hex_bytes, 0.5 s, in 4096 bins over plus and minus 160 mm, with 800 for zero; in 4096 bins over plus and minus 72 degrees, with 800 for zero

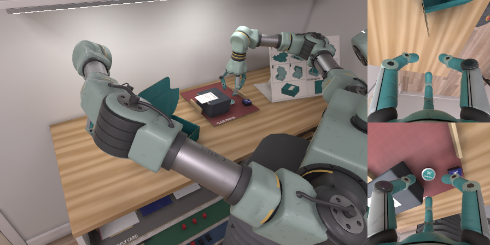R 245 555 970, 0 100 0, 88 0 -47, 61, tips 0 -39 146, 33 19 146, -33 19 146. L -217 482 559, 3 100 -2, 96 -3 -27, 48, tips 0 32 146, 28 -16 147, -27 -16 147. Base. Camera 650, 2 62 79, 100 -3 0

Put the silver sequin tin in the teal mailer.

7FA808938800800800920800800800800800800800800800800800800800800800A90800800800800800800800800800800800800
